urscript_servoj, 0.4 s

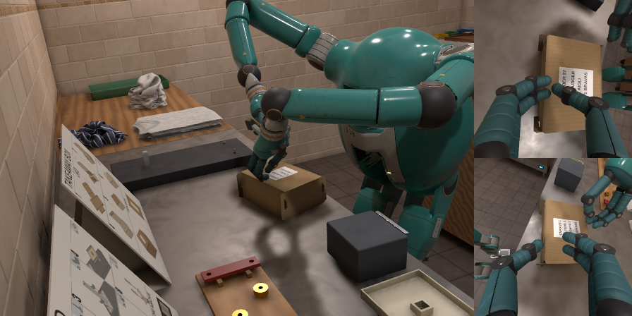R joints 149 73 -145 132 22 9 142, 410 -76 137, 19 73 -66, 96 0 28, 29, tips 0 -24 146, 12 23 147, -12 23 147. L joints 98 45 -67 78 115 -76 54, 523 5 105, -19 -48 -86, -98 1 21, 0, tips 0 6 138, 12 -10 142, -12 -10 142. Torso joints 440. Base. Camera 1151 813 542, -52 -77 -36, -81 59 -10
servoj([2.6080, 1.2775, -2.5385, 2.2959, 0.3756, 0.1517, 2.4865]) # right
rq_move(196) # right
set_thumb([0.000, -0.024, 0.146]) # right
set_index([0.012, 0.023, 0.147]) # right
set_middle([-0.012, 0.023, 0.147]) # right
servoj([1.7173, 0.7850, -1.1778, 1.3646, 1.9987, -1.3321, 0.9375]) # left
rq_move(255) # left
set_thumb([0.000, 0.006, 0.138]) # left
set_index([0.012, -0.010, 0.142]) # left
set_middle([-0.012, -0.010, 0.142]) # left
set_torso([0.440])
set_base([0.000, 0.000, 0.0000])

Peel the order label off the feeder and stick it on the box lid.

servoj([2.6322, 1.3981, -2.5527, 2.2359, -0.0638, 0.2830, 2.8714]) # right
rq_move(195) # right
servoj([1.7527, 0.7872, -1.2013, 1.4048, 1.9647, -1.3396, 0.9944]) # left
rq_move(194) # left
set_thumb([0.000, 0.025, 0.145]) # left
set_index([0.012, -0.023, 0.146]) # left
set_middle([-0.012, -0.023, 0.146]) # left
set_base([0.000, 0.000, -0.0001])
